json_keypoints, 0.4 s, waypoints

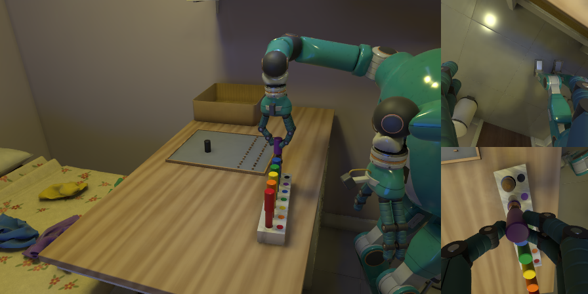R 482 -21 969, -5 0 -100, -88 47 5, 15, tips 0 -16 145, 12 17 147, -12 16 146. L 375 378 955, 0 0 -100, 0 -100 0, 126, tips 0 75 145, 12 -74 147, -12 -74 147. Camera 707 898 1411, -5 -90 -44, -100 8 -4
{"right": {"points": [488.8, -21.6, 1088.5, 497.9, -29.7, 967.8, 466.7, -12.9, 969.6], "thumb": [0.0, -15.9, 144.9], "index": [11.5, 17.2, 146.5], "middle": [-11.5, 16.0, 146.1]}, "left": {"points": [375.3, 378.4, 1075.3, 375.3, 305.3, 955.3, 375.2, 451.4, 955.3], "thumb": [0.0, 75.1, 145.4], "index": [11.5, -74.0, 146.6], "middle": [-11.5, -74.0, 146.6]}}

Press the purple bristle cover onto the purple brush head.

{"right": {"points": [489.4, -23.1, 1048.5, 491.5, -26.3, 928.1, 473.2, -16.5, 929.3], "thumb": [0.0, 7.2, 133.9], "index": [11.5, -4.0, 137.9], "middle": [-11.5, -2.2, 139.0]}, "left": {"points": [375.5, 378.0, 1074.4, 375.4, 304.9, 954.4, 375.6, 451.0, 954.4]}}
